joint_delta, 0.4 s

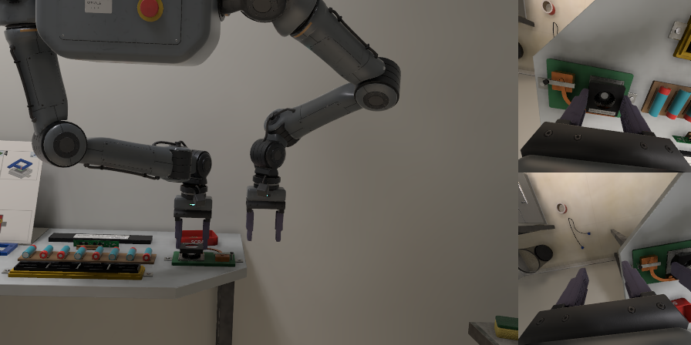R joints 42 51 -83 106 -64 -36 124, 321 -246 82, 0 0 -100, -17 98 0, 61. L joints 3 -7 -49 78 26 -85 34, 329 -62 45, 0 0 -100, -17 98 0, 57. Torso joints 653. Base. Camera -1198 -365 460, 99 9 -14, 10 -99 5

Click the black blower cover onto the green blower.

L498495507484496514498490 B500500500
